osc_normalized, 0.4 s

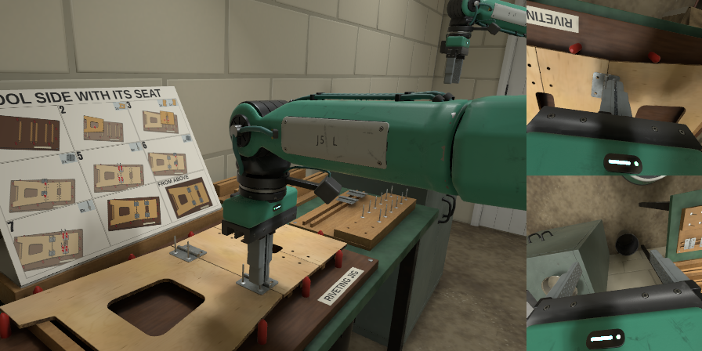R 458 -343 320, 0 0 -100, 0 100 0, 110. L 501 577 54, 0 0 -100, 0 100 0, 2. Base. Camera 218 972 338, 56 -78 -27, -81 -59 4

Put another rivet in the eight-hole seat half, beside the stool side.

[0.000, 0.000, 0.000, 0.000, 0.000, 0.000, -1.00, -0.001, 0.000, 0.000, 0.000, 0.000, 0.000, 0.69, 0.000, 0.000, 0.000]
